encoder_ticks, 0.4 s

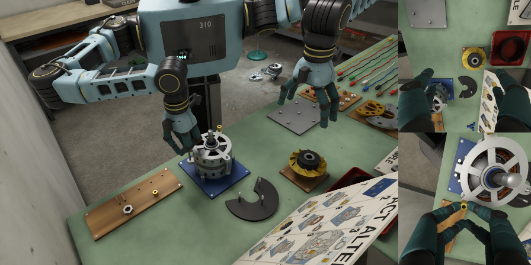R joints 84 35 -83 114 -93 96 -149, 399 -76 123, 0 0 -100, 67 75 0, 6, tips 18 -12 130, 19 10 131, -19 5 128, -19 -4 128. L joints 129 59 -116 114 -69 90 80, 423 241 220, 0 0 -100, 87 49 0, 108, tips 19 62 132, 19 -62 131, -19 -62 131, -19 63 131. Torso joints 699. Base. Camera 917 -51 611, -76 3 -65, 11 99 -9
3007,2441,1106,3346,992,3137,351,6,18,-12,130,19,10,131,-19,5,128,-19,-4,128,3513,2714,732,3339,1260,3076,2955,108,19,62,132,19,-62,131,-19,-62,131,-19,63,131,699,0,0,2048

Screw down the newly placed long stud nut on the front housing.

2991,2463,1122,3398,991,3148,1099,0,19,19,110,19,-34,92,-19,-32,95,-19,33,94,3514,2716,732,3341,1260,3076,2955,109,19,62,131,19,-63,131,-19,-63,132,-19,63,132,699,0,0,2048
